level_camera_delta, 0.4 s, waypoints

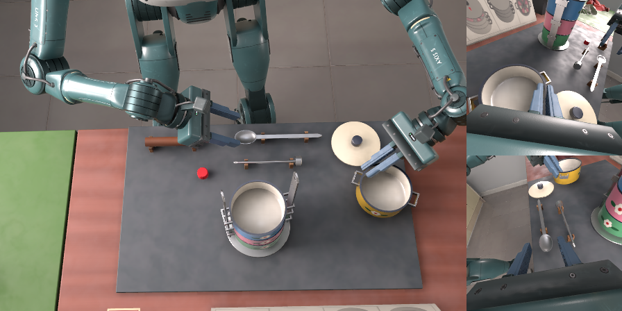R -32 937 440, 77 63 1, 1 1 -100, 52. L 247 955 354, -74 56 -39, -47 0 88, 7. Base. Camera 1004, -3 93 38, 100 3 0

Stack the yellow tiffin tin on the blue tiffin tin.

L450371484499481498493 B500500500
